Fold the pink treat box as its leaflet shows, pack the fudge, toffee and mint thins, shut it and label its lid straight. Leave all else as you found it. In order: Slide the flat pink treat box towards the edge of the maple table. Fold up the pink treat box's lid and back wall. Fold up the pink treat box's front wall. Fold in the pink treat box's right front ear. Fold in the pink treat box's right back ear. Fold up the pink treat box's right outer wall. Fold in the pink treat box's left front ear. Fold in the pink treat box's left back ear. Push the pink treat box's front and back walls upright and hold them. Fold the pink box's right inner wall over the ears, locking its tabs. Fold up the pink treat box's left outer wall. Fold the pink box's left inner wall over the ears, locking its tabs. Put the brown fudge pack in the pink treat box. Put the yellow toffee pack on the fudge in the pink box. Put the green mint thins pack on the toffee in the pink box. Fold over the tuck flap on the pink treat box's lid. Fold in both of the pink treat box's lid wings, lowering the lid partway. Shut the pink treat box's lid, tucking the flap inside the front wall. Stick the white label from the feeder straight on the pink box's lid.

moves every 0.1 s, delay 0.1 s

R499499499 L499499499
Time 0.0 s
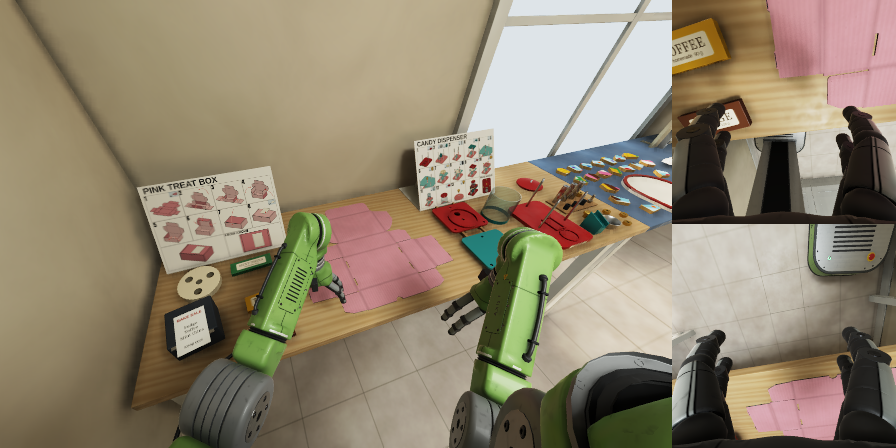C542 R587652326500600500401500484126t518426647i518574647m482574647r482426647e553618262 L485657344500600500599500516126t518574647i518426647m482426647r482574647e461610272 E490542

R499496499 L499497499
R499489499e500491501 L499490499e500491500
R499481499e500483500 L499481499e500483500
R500475498e500479500 L499475498e500477501
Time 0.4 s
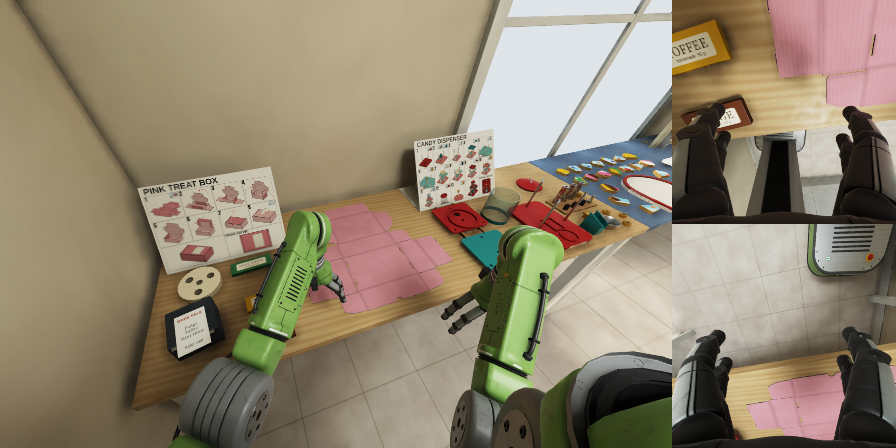C542 R587651326500600500401500484126t518426647i518574647m482574647r482426647e553618262 L485656344500600500599500516126t518574647i518426647m482426647r482574647e461611272 E490542

R499474498e500478500 L499474498e500476501
R499475498e500478500 L500476499e500477501
R499480499e500479501 L500481499e500479501
R499489499e500487501 L499489499e500486500
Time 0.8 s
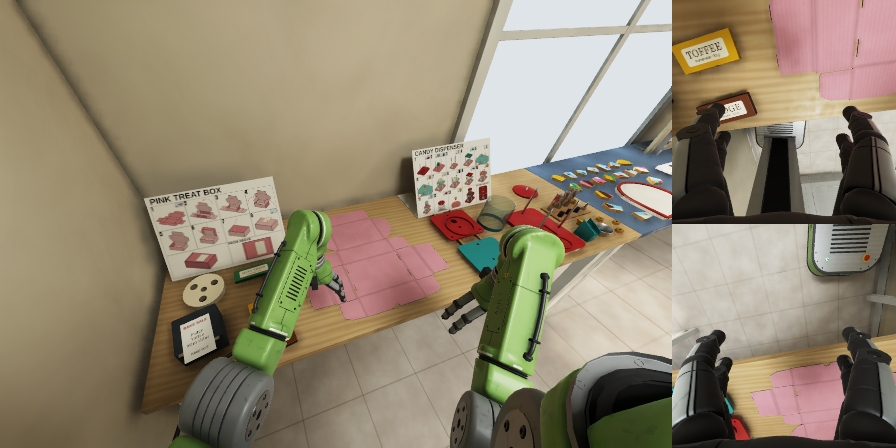C542 R587651326500600501401500484126t518426647i518574647m482574647r482426647e553618262 L485656345500600500599500516126t518574647i518426647m482426647r482574647e461611273 E490542

hold
hold
hold
hold
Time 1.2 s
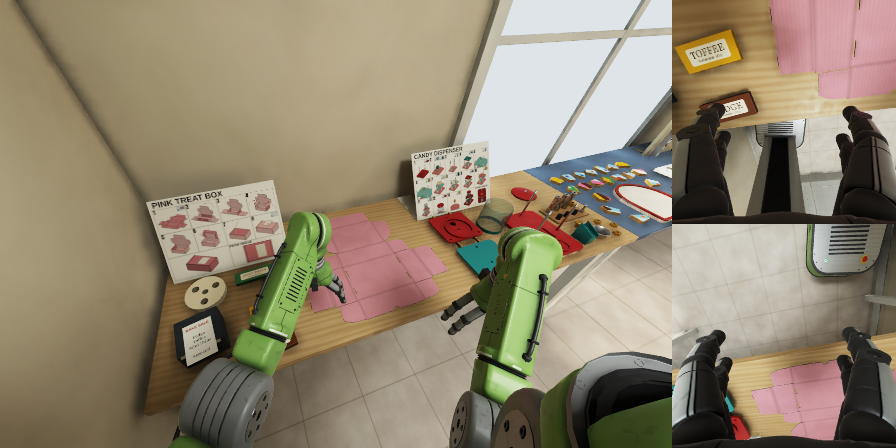C542 R587652326500600500401500484126t518426647i518574647m482574647r482426647e553617262 L485657344500600500599500516126t518574647i518426647m482426647r482574647e461610272 E490542

hold
B501498500
B502492499
B504483499
B507474498
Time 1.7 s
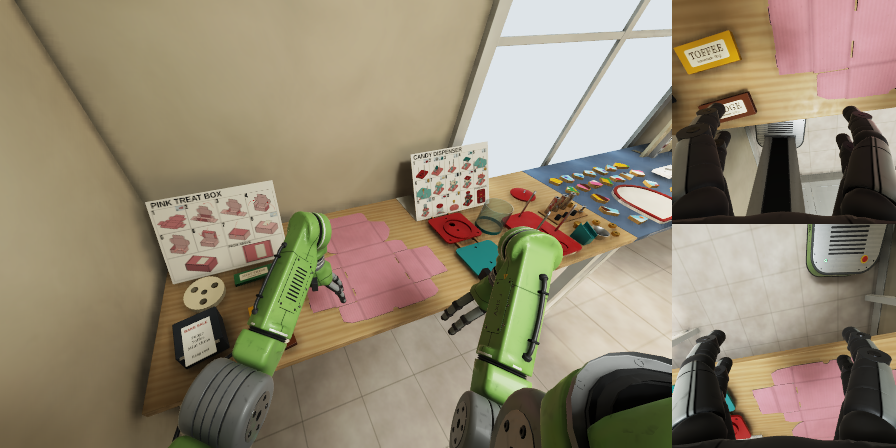C542 R587652326500600500401500484126t518426647i518574647m482574647r482426647e554617263 L486657345500600500599500516126t518574647i518426647m482426647r482574647e462610273 E490542

B510466497
B511460497
B513454497
B514449496
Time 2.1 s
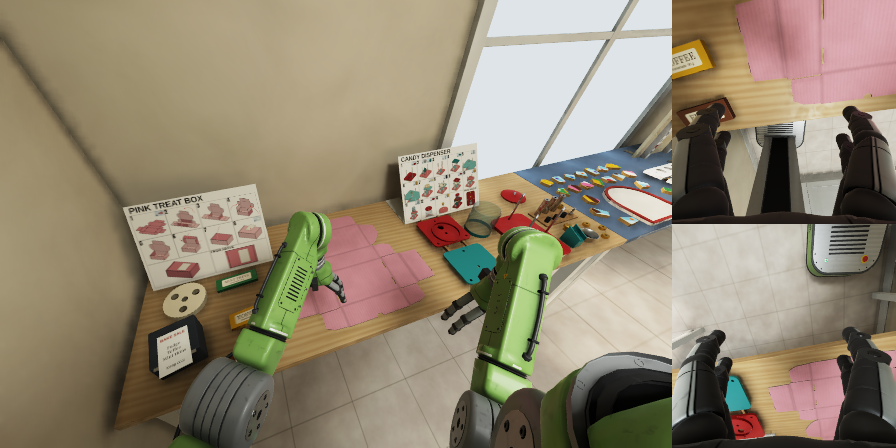C542 R587652326500600500401500484126t518426647i518574647m482574647r482426647e551617262 L485657345500600500599500516126t518574647i518426647m482426647r482574647e460610272 E490542

B515445495
B516441495
B516440495
B516440495
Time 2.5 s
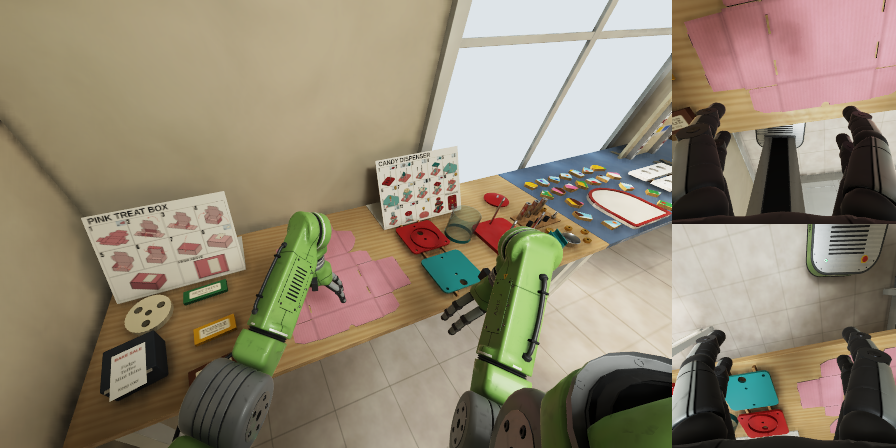C542 R587652326500600500401500484126t518426647i518574647m482574647r482426647e550617261 L485657345500600500599500516126t518574647i518426647m482426647r482574647e459610271 E490542

B516440495
B516442496
B515445496
B514449496
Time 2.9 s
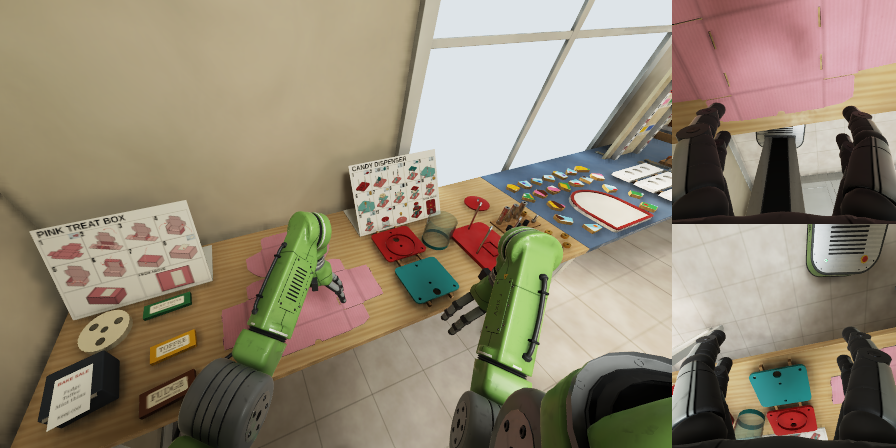C542 R587652326500600500401500484126t518426647i518574647m482574647r482426647e550617261 L485657344500600500599500516126t518574647i518426647m482426647r482574647e458610271 E490542

B512455496
B511462497
B509468498
B507476498
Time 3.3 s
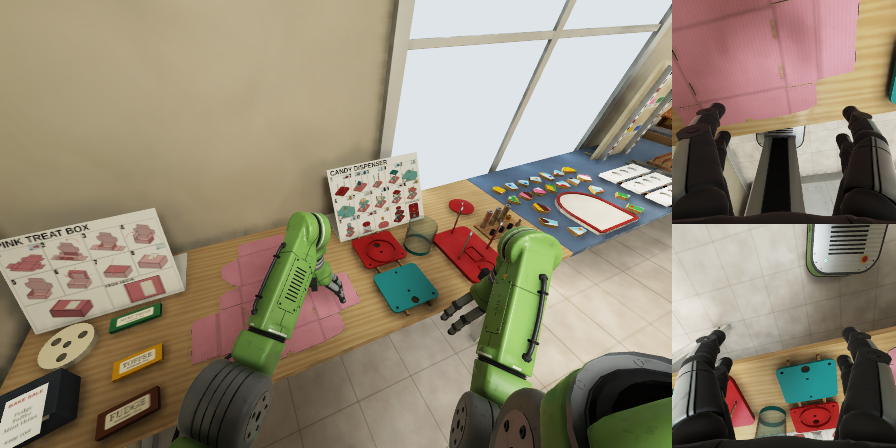C542 R586652326500600500401500484126t518426647i518574647m482574647r482426647e550617261 L484657344500600500599500516126t518574647i518426647m482426647r482574647e458610271 E490542

B504484499
R498498498
hold
hold
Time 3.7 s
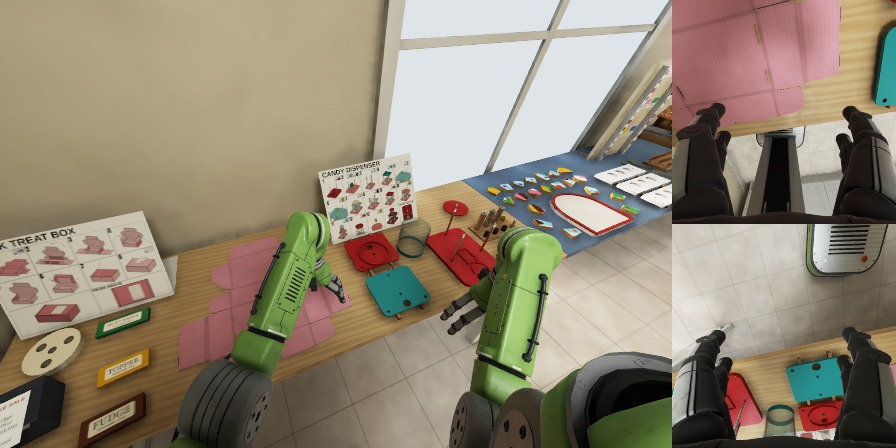C542 R586652326500600500401500484126t518426647i518574647m482574647r482426647e552617261 L484657344500600500599500516126t518574647i518426647m482426647r482574647e460610272 E490542

hold
hold
hold
hold
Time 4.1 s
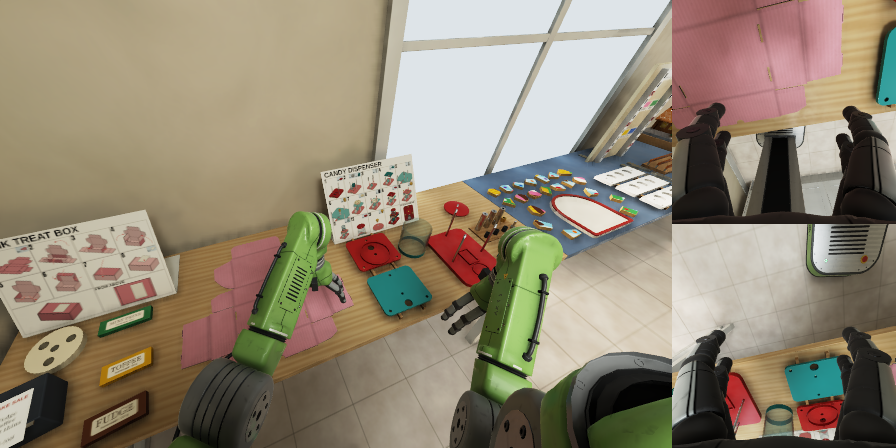C542 R587652326500600500401500484126t518426647i518574647m482574647r482426647e554617263 L485657345500600500599500516126t518574647i518426647m482426647r482574647e462610273 E490542

hold
hold
hold
E504505
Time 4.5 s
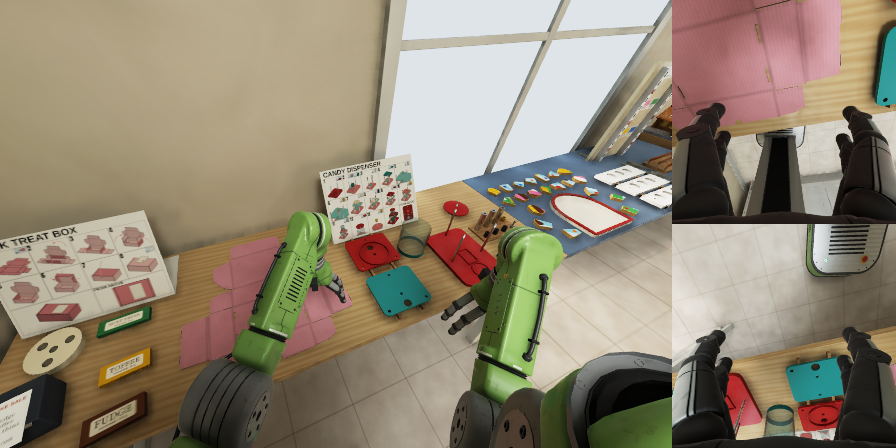C542 R587652326500600500401500484126t518426647i518574647m482574647r482426647e553617262 L485657344500600500599500516126t518574647i518426647m482426647r482574647e461610273 E490542

E517523
E532544
E540555
E533544
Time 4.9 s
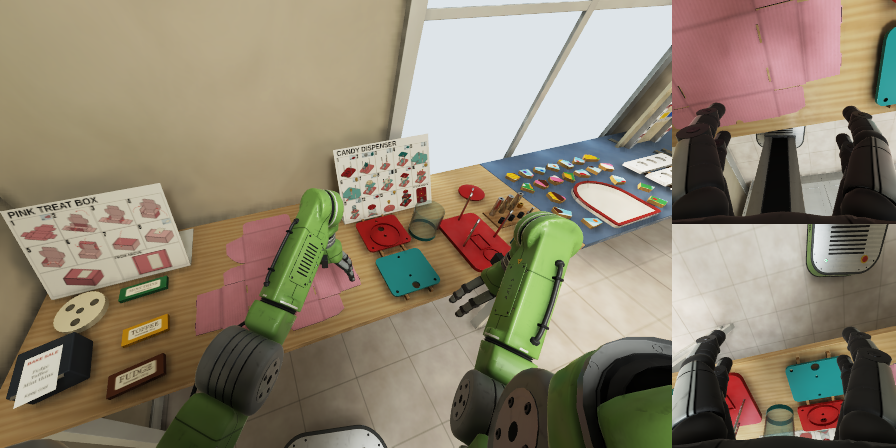C548 R594650320500600500400500491126t518426647i518574647m482574647r482426647e556615259 L494655346500600500600500509126t518574647i518426647m482426647r482574647e465607276 E495548

hold
hold
hold
hold
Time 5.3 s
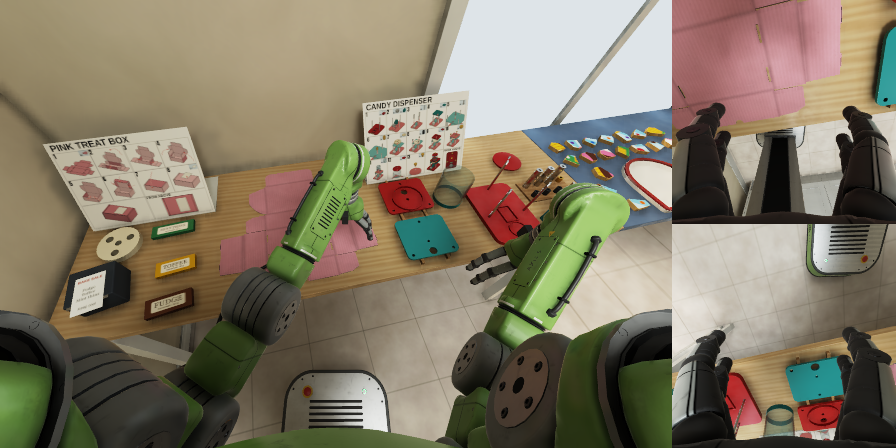C555 R602647312500600500400500500126t518426647i518574647m482574647r482426647e558612255 L505652347500600500600500499126t518574647i518426647m482426647r482574647e469605280 E500555

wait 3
L498500499
L496501501501500501500
L492503504502499503500
L488506507504498505500
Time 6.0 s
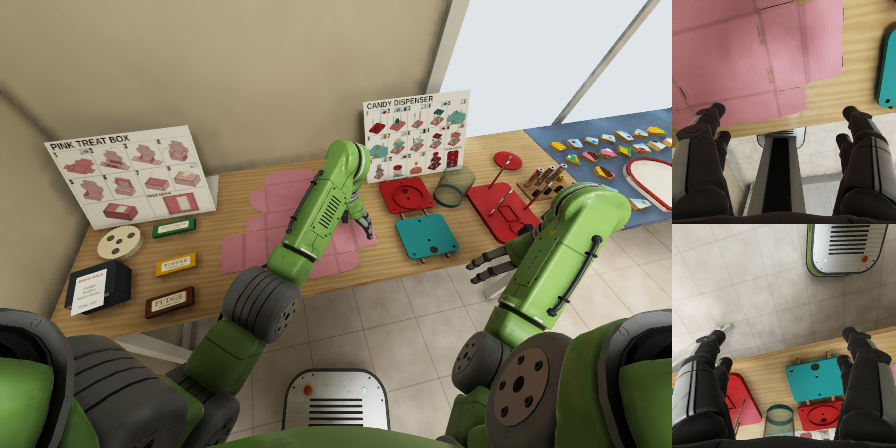C555 R602647312500600500400500501126t518426647i518574647m482574647r482426647e558612255 L504653348499600501600501499126t518574647i518426647m482426647r482574647e469605280 E500555

L483508509506498506500
L479509512507498508500e497504497
L475511514508498510500e497503497
L471511517510498511500e497504496
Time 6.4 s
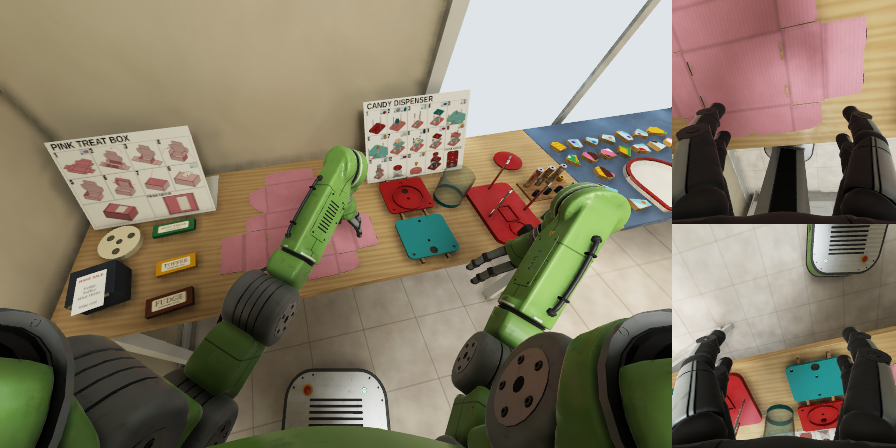C555 R602648312500600500400500501126t518426647i518574647m482574647r482426647e558613255 L497657353488599509599511503126t518574647i518426647m482426647r482574647e469607280 E500555

L468511518511498512500e496507495
L465509520513498513500e496508495
L464508522514499515500e495508494
L463506523516500516500e495508493
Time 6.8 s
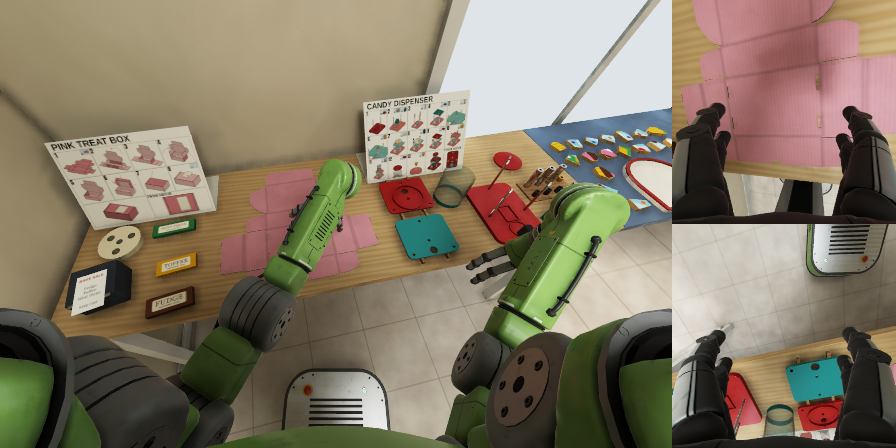C555 R602648312500600500400500501126t518426647i518574647m482574647r482426647e558613255 L483661362471593524596528509126t518574647i518426647m482426647r482574647e467610278 E500555

L463504524517501516500e494509492
L464501525518503516500e494510491
L467499526519505517500e493511491
L472497525519508517500e493511489
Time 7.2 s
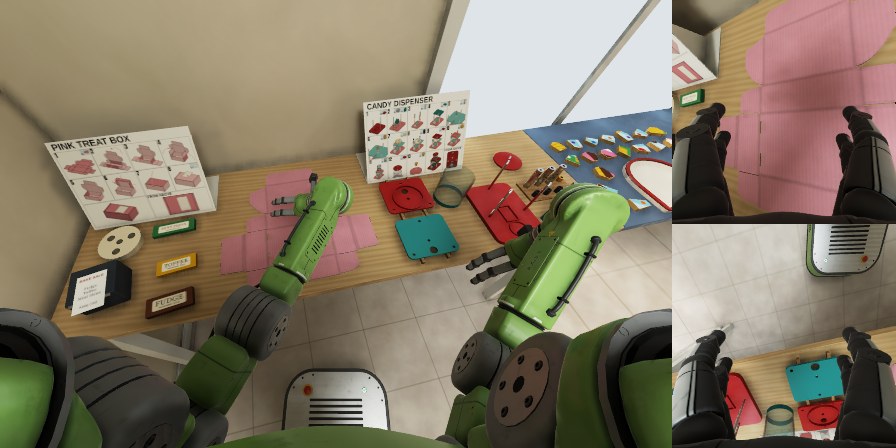C555 R602648312500600500400500501126t518426647i518574647m482574647r482426647e558613255 L467662374452575545587546516126t518574647i518426647m482426647r482574647e465613276 E500555

L478496524519511516500e492511488
L486495523519514515500e492511487
L495495521518518515500e492511487
L507495521516522514500e493510488
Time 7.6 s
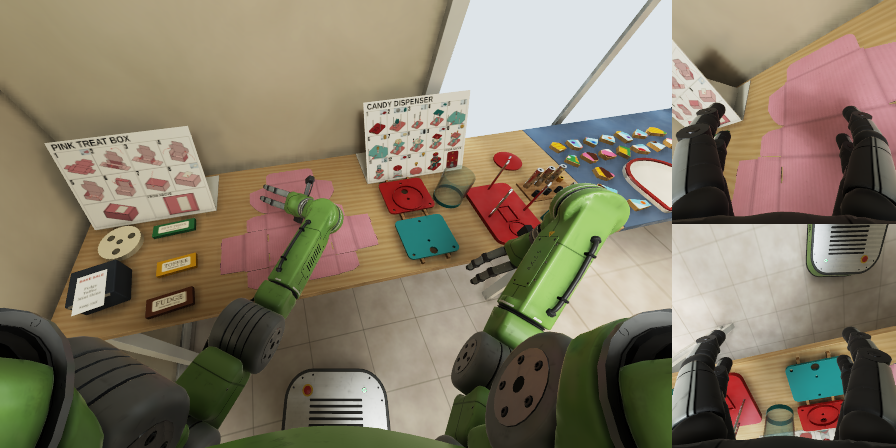C555 R602648312500600500400500501126t518426647i518574647m482574647r482426647e558613255 L459660385448548571578560516126t518574647i518426647m482426647r482574647e462617271 E500555

L519494521513526514500e494509491
L531492519511529515500e495508493
L542492517509532516500e496507495
L551495512507534517500e497506497
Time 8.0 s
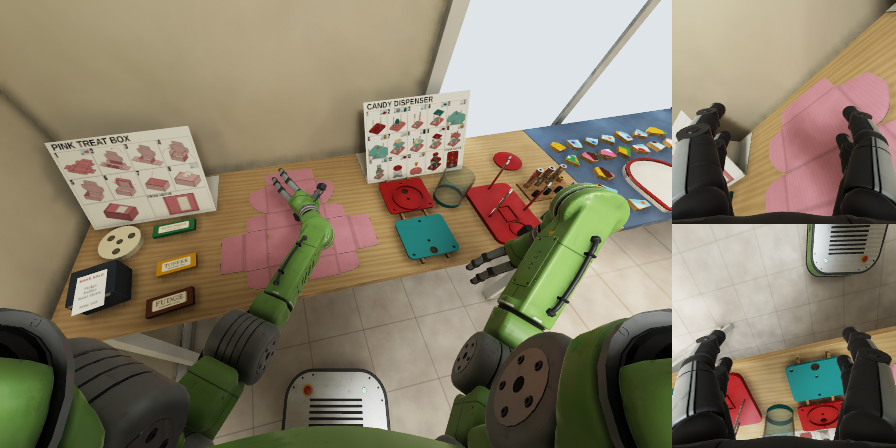C555 R602648312500600500400500501126t518426647i518574647m482574647r482426647e558613255 L470657395472525593567574501126t518574647i518426647m482426647r482574647e460621268 E500555

L556499506505536518500e497504498
L556503500503536519500
L551503497502535520500
L544499496503535522500
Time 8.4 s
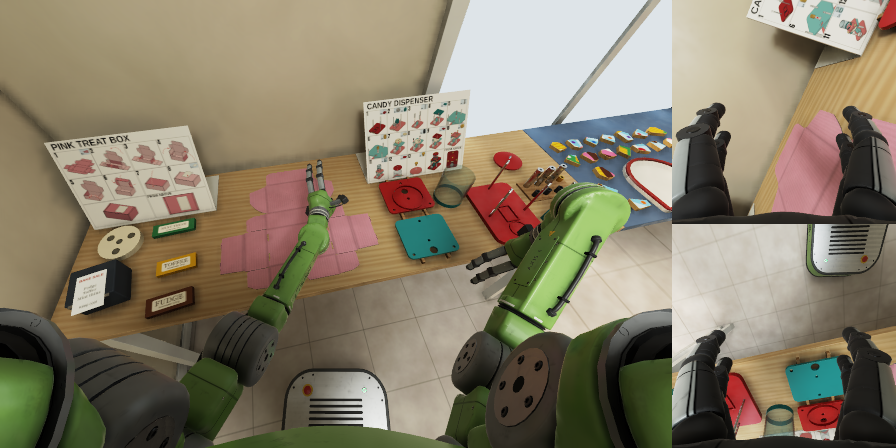C555 R602647312500600500400500501126t518426647i518574647m482574647r482426647e558613255 L494657397515517597539589478126t518574647i518426647m482426647r482574647e459622267 E500555

L534494497505533525500
L525492497506532527500
L517492495507532527500
L509495491508531527500e494493515
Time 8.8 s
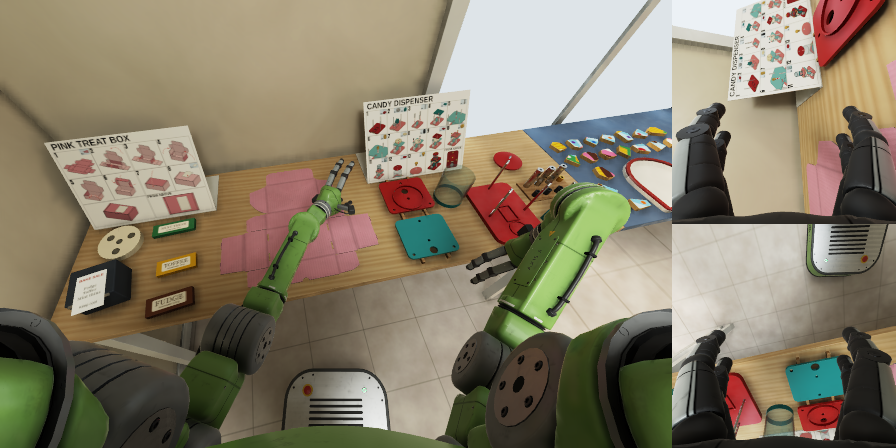C555 R602647312500600500400500501126t518426647i518574647m482574647r482426647e558613255 L508655396550524583493597477126t518574647i518426647m482426647r482574647e457621271 E500555

L502499488508531528500e493490515
L495501485507530528500e493489516
Re500501501 L487505482506529527500e492489515
L480507479505529526500
